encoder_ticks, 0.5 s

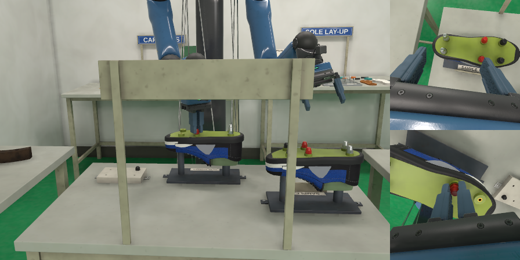R joints -25 27 75 0 -103 168, 549 4 970, 0 0 -100, 60 -80 0, 14. L joints 19 19 100 0 -79 160, 639 408 1085, 61 21 -77, 6 -97 -21, 94. Torso joints 800. Base. Camera 1803 151 1304, -96 -12 -26, -12 99 -2
1761,2360,2905,2046,878,3961,14,2265,2264,3189,2049,1146,3874,94,800,0,0,2048

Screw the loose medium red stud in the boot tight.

1761,2359,2906,2046,878,3927,25,2265,2264,3190,2050,1146,3874,94,800,0,0,2048
